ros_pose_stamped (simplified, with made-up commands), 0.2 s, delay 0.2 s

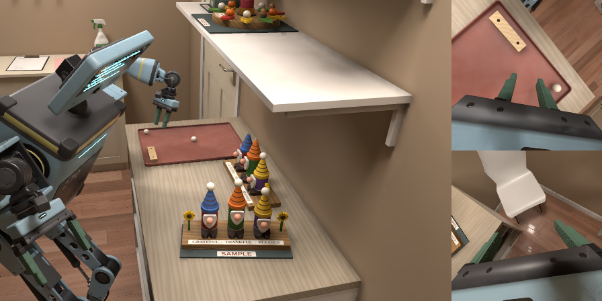R 367 -472 267, 55 -14 -82, -25 -97 0, 110. L 162 569 97, -17 -33 -93, -91 41 2, 41. Base. Camera 840 -1062 920, -20 86 -48, 97 25 5
right_pose: {position: {x: 0.3674, y: -0.4715, z: 0.2669}, orientation: {x: 0.947, y: -0.119, z: 0.297, w: 0.038}}
right_gripper: {position: 0.1100}
left_pose: {position: {x: 0.1624, y: 0.5690, z: 0.0972}, orientation: {x: 0.535, y: -0.824, z: 0.092, w: 0.165}}
left_gripper: {position: 0.0409}
base: {forward: 0.0000, left: 0.0000, turn_left: 0.000}

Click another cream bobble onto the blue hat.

right_pose: {position: {x: 0.3673, y: -0.4713, z: 0.2670}, orientation: {x: 0.947, y: -0.120, z: 0.297, w: 0.038}}
left_pose: {position: {x: 0.0765, y: 0.6153, z: 0.0724}, orientation: {x: 0.425, y: -0.879, z: 0.096, w: 0.196}}
base: {forward: -0.0001, left: 0.0001, turn_left: 0.000}
